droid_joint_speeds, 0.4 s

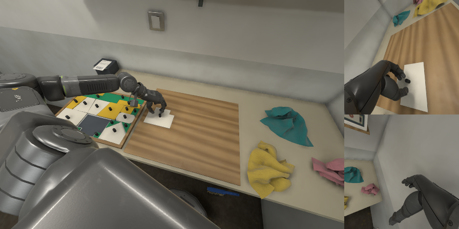R joints 159 58 -103 75 -95 115 -145, 348 -464 623, 0 0 -100, 87 -50 0, 96, tips 15 -12 123, 21 106 124, 4 106 125, -13 107 122, -28 104 102. L joints 28 82 -48 109 92 -39 -27, 382 350 60, -1 0 -100, -72 69 1, 26, tips 15 -26 125, 23 -67 125, 7 -68 126, -10 -41 66, -21 -40 59. Torso joints 366. Base. Head 33 52. Camera 55 41 601, 51 34 -79, 55 -84 0

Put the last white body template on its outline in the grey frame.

[0.00, 0.00, 0.00, 0.00, 0.00, 0.00, 0.00, 0.00, 0.000, 0.000, 0.000, 0.000, 0.000, 0.000, 0.000, 0.000, 0.000, 0.000, 0.000, 0.000, 0.000, 0.000, 0.000, 0.00, -0.06, 0.00, -0.05, 0.01, -0.03, -0.09, 0.72, 0.000, 0.000, 0.000, 0.000, 0.000, 0.000, 0.000, 0.000, 0.000, 0.000, 0.000, 0.000, 0.000, 0.000, 0.000, 0.000, 0.000, 0.000, 0.000, 0.00, 0.00]
